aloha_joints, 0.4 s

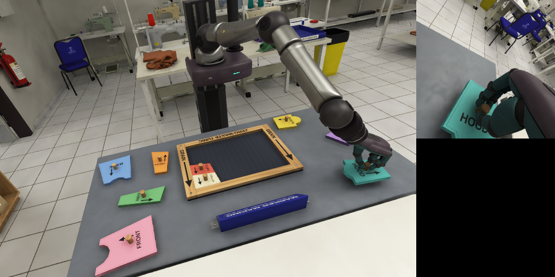R joints -27 80 -27 43 -101 -53 85, 706 317 898, 5 7 -100, 28 95 9, 7, tips 15 34 124, 24 55 125, 6 57 125, -10 41 59, -21 40 54. Torso joints 783. Base. Camera 1116 -211 1431, -80 11 -59, 22 97 -12
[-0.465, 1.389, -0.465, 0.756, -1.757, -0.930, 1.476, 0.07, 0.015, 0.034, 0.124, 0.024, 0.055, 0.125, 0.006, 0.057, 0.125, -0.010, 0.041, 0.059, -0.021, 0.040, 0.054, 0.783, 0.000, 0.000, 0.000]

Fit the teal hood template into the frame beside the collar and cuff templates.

[-0.465, 1.384, -0.468, 0.758, -1.759, -0.936, 1.480, 0.00, 0.016, 0.041, 0.122, 0.023, 0.052, 0.124, 0.006, 0.054, 0.124, -0.011, 0.042, 0.057, -0.021, 0.041, 0.052, 0.783, 0.000, 0.000, 0.000]
